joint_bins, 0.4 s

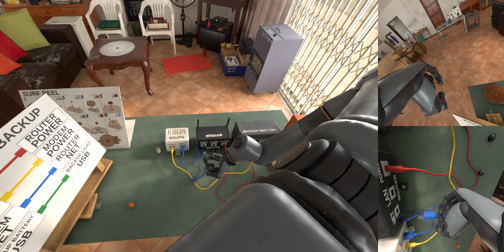R joints 16 99 -84 122 -32 0 -67, 346 -287 63, 77 46 -45, -53 6 -85, 0, tips 17 36 108, 24 50 109, 6 44 71, -13 40 62. L joints 142 100 -109 97 -100 115 -90, 460 402 590, 9 -5 -99, -18 -98 3, 7, tips 17 -30 107, 25 -62 109, 6 -44 75, -13 -40 67. Torso joints 755. Base. Head -35 50. Camera 114 -45 705, 53 -37 -77, -57 -82 0

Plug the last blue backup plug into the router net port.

107 123 152 120 129 133 123 0 128 130 127 128 126 127 128 128 126 128 129 126 128 127 128 128 128 128 129 19 128 128 128 128 128 128 128 128 128 128 128 128 128 128 128 128 128 128
